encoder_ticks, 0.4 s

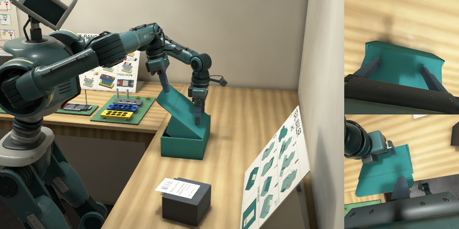R joints 115 6 -99 86 101 -84 85, 468 42 251, 26 -2 -97, -10 -99 -1, 0. L joints 100 14 -111 58 108 -80 33, 590 110 122, 0 0 -100, -12 -99 0, 110. Torso joints 406. Base. Camera 599 -1464 779, -7 92 -38, 100 7 0
3362,2119,924,3031,3195,1091,3010,0,3185,2211,785,2709,3278,1142,2429,110,406,0,0,2048

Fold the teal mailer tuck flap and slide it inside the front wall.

3326,2084,903,3039,3160,1123,3060,0,3182,2208,785,2700,3278,1142,2424,110,406,0,0,2048
